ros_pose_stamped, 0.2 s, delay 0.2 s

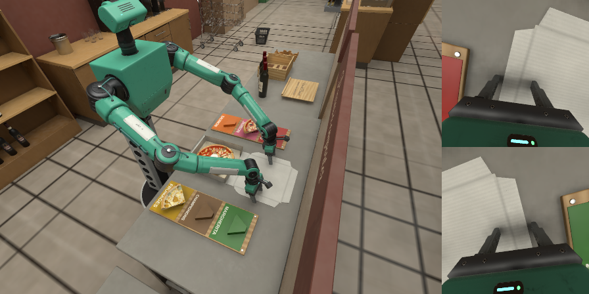R 783 -143 16, 22 3 -97, -10 -99 -5, 70. L 783 133 15, 21 -3 -98, 7 -100 4, 71. Base. Camera 916 -741 984, -34 62 -71, 90 43 -5
right_pose: {position: {x: 0.7832, y: -0.1427, z: 0.0159}, orientation: {x: -0.992, y: 0.050, z: -0.111, w: 0.020}}
right_gripper: {position: 0.0697}
left_pose: {position: {x: 0.7827, y: 0.1333, z: 0.0155}, orientation: {x: 0.993, y: 0.039, z: 0.106, w: 0.017}}
left_gripper: {position: 0.0707}
base: {forward: 0.0000, left: 0.0000, turn_left: 0.000}

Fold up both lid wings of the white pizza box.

right_pose: {position: {x: 0.7833, y: -0.1340, z: 0.0163}, orientation: {x: -0.993, y: 0.051, z: -0.109, w: 0.021}}
left_pose: {position: {x: 0.7838, y: 0.1246, z: 0.0157}, orientation: {x: 0.994, y: 0.039, z: 0.105, w: 0.019}}
